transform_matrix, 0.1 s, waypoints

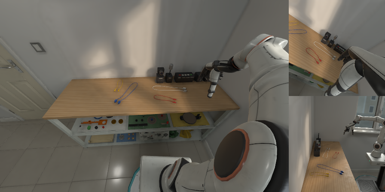R 503 -194 324, 0 0 -100, 100 0 0, 91, tips 22 -12 176, 22 140 178, 9 62 105, -14 57 94, -30 55 85. Base. Camera 22 158 706, 71 2 -71, 3 -100 0
matrix: 0.000 1.000 -0.001 0.503 1.000 0.000 0.000 -0.194 0.000 -0.001 -1.000 0.324; gripper: 0.091; thumb: 0.022 -0.012 0.176; index: 0.022 0.140 0.178; middle: 0.009 0.062 0.105; ring: -0.014 0.057 0.094; little: -0.030 0.055 0.085
base: 0.000 0.000 0.000

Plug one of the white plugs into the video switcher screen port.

matrix: 0.000 1.000 -0.001 0.502 1.000 0.000 0.000 -0.194 0.000 -0.001 -1.000 0.325; gripper: 0.069; thumb: 0.022 0.005 0.176; index: 0.022 0.124 0.178; middle: 0.009 0.061 0.106; little: -0.031 0.055 0.086
